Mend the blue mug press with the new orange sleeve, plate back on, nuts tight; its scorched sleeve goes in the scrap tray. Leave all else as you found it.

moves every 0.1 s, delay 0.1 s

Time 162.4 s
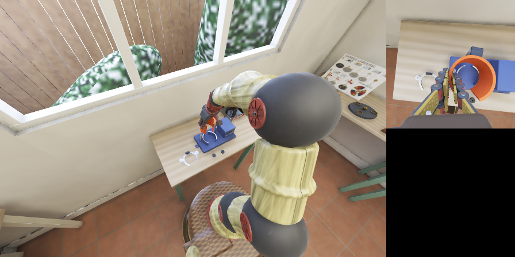C554 R524669378480596519579505561006e544538282

R511531498499498498500
R504535498498500497500
R501533498498500497500
R500523498
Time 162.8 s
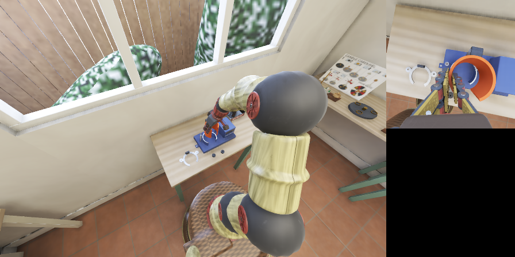C554 R530683377480597516575505566006e546542293

R500514498
R501508498500500500500
R501507498
hold
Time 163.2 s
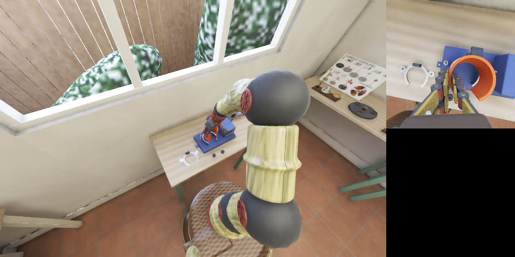C554 R530689377481597515575504566006e546544296

hold
R500498499
hold
hold
hold
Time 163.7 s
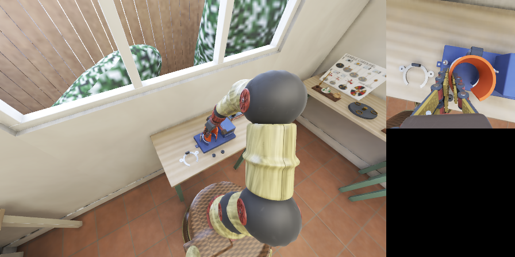C554 R530691377481597515575505566006e546545297

R500497499
hold
R500498498
hold
R500498499
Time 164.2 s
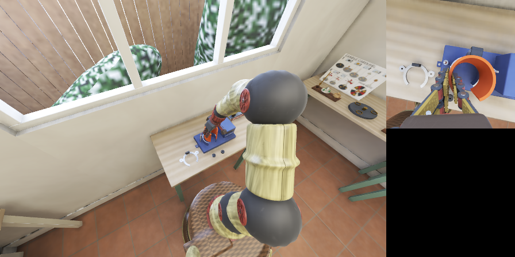C554 R530690376481597515575505566006e546545296

hold
R500499499501499500500
R500501500501498500500
R500503500500498500500
R500503501
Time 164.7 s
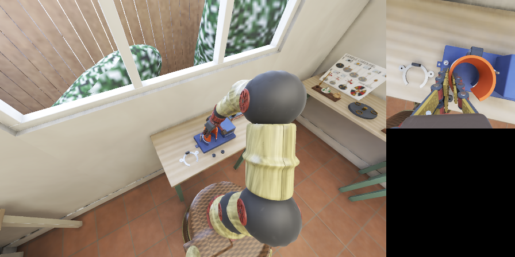C554 R530691377481597514573505568006e545545298

R500503501
R500502501
R499502500
R499502500
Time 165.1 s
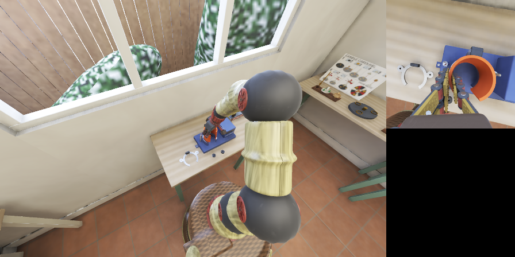C554 R530693377481597514573505568006e545546299

R500503500501500500500
R500502501
R500502500502500501500
R501502498503500501500
